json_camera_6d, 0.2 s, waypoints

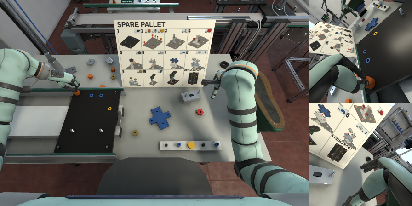R 251 -66 573, 0 49 87, 34 -82 46, 81, tips 13 -10 103, 18 89 104, 3 90 105. L -348 -58 599, 0 49 87, -96 23 -13, 0, tips 13 -32 103, 14 -44 104, 5 -37 60. Base. Head 0 54. Camera 587, 0 -49 -87
{"right": {"position": [0.251, -0.066, 0.573], "rotation": [-0.941, -0.293, 0.169, 0.338, -0.822, 0.458], "gripper": 0.081, "thumb": [0.013, -0.010, 0.103], "index": [0.018, 0.089, 0.104], "middle": [0.003, 0.090, 0.105]}, "left": {"position": [-0.348, -0.058, 0.599], "rotation": [0.266, 0.841, -0.471, -0.964, 0.233, -0.128], "gripper": 0.000, "thumb": [0.013, -0.032, 0.103], "index": [0.014, -0.044, 0.104], "middle": [0.005, -0.037, 0.060]}, "base": [0.000, 0.000, 0.000], "head": [0.001, 0.948]}

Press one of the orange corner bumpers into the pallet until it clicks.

{"right": {"position": [0.250, -0.066, 0.573], "rotation": [-0.941, -0.292, 0.170, 0.338, -0.822, 0.458], "gripper": 0.081, "thumb": [0.013, -0.010, 0.103], "index": [0.018, 0.089, 0.104], "middle": [0.003, 0.090, 0.105]}, "left": {"position": [-0.349, -0.059, 0.599], "rotation": [0.270, 0.837, -0.476, -0.963, 0.235, -0.132], "gripper": 0.000, "thumb": [0.013, -0.033, 0.103], "index": [0.014, -0.044, 0.104], "middle": [0.005, -0.037, 0.059]}, "base": [0.000, 0.000, 0.000], "head": [0.001, 0.948]}
